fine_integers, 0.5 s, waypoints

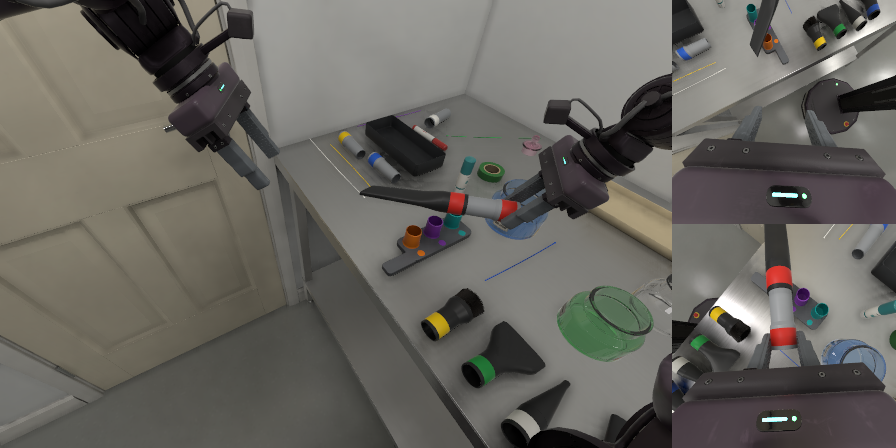R 413 -379 1012, 25 38 -89, 86 -51 2, 34. L 504 -7 1105, -15 -47 -87, -96 29 0, 62. Base. Camera 133 -20 1365, 66 -16 -73, -24 -97 0
41258,-37861,101176,-24898,-14205,-6154,3449,50361,-679,110542,16036,-21619,4216,6238,0,0,0

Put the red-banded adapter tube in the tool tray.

39182,-51519,100613,-27135,-11784,-6549,0,50359,-706,110539,16036,-21630,4221,6238,-10,-1,0
